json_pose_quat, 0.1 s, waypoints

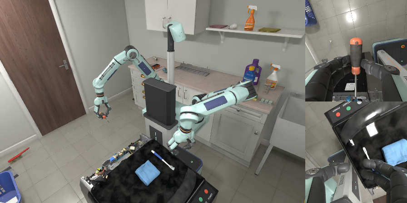R -388 -348 1091, 0 16 -99, -87 49 8, 31, tips 0 -28 159, 15 26 160, -15 25 160. L -440 405 1013, -15 -12 -98, 98 -16 -13, 23, tips 0 23 176, 15 -23 178, -15 -22 177. Camera -961 -733 1869, 59 60 -54, 69 -73 -6
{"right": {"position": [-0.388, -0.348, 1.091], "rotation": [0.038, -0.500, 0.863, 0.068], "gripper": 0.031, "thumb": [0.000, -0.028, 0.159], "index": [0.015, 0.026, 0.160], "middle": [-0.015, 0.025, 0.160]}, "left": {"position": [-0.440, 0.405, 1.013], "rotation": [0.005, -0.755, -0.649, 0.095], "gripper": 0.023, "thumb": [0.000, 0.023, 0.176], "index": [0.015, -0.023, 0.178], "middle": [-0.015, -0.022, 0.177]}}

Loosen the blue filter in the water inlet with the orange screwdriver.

{"right": {"rotation": [0.039, -0.496, 0.865, 0.067], "gripper": 0.030, "thumb": [0.000, -0.027, 0.159], "middle": [-0.015, 0.024, 0.159]}, "left": {"position": [-0.510, 0.332, 0.942], "rotation": [0.011, -0.736, -0.662, 0.142], "gripper": 0.008, "thumb": [0.000, 0.009, 0.171], "index": [0.015, -0.008, 0.172], "middle": [-0.015, -0.011, 0.174]}}
